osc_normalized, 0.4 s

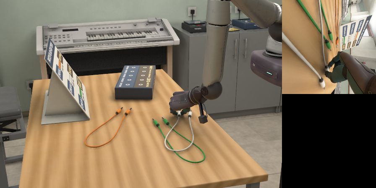R 431 -98 13, -24 -69 -68, 95 -32 0, 0, tips 14 38 124, 16 60 125, 6 44 70, -10 40 61, -21 39 55. Base. Camera 872 1288 615, -19 -92 -34, -98 21 -3

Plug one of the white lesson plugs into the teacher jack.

[0.020, -0.047, 0.200, 0.014, -0.086, -0.090, 1.00, -0.008, -0.103, 0.070, -0.025, 0.104, 0.073, 0.001, 0.001, -0.029, 0.001, 0.003, -0.014, -0.003, 0.003, -0.016, 0.000, 0.000, 0.000]
